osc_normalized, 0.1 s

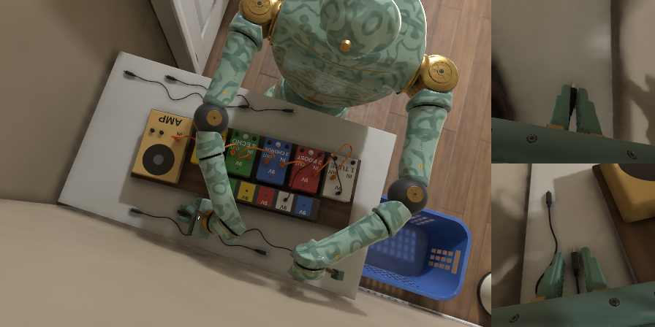R 685 -252 837, 11 -75 -66, -99 -14 0, 24. L 672 142 858, 4 11 -99, 97 -26 1, 10. Base. Camera 647 -59 1944, -16 -7 -98, -39 92 0

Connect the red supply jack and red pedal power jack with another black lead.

[0.004, -0.005, -0.016, 0.000, 0.000, 0.000, 0.69, 0.000, 0.000, 0.000, 0.000, 0.000, 0.000, 1.00, 0.000, 0.000, 0.000]
